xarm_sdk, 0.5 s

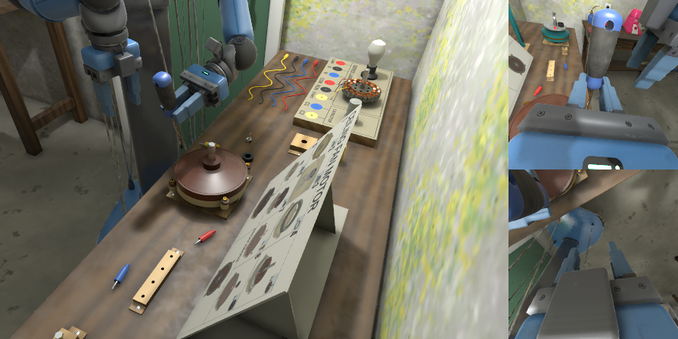R 298 -111 989, 0 0 -100, 49 -87 0, 55. L 353 -16 984, 47 -84 -28, -87 -49 2, 26. Base. Camera 997 -141 1395, -68 34 -65, 39 92 8
right.set_servo_cartesian([297.9, -110.8, 989.1, -179.9, 0.0, 29.6])
right.set_gripper_position(496)
left.set_servo_cartesian([353.1, -16.0, 984.0, 176.6, -73.6, -57.3])
left.set_gripper_position(234)
base.move(0.0, 0.0, 0.0)

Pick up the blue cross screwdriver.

right.set_servo_cartesian([297.5, -111.1, 989.2, -179.9, -0.1, 29.6])
left.set_servo_cartesian([348.0, -74.7, 956.5, 177.3, -86.3, -57.8])
left.set_gripper_position(3)
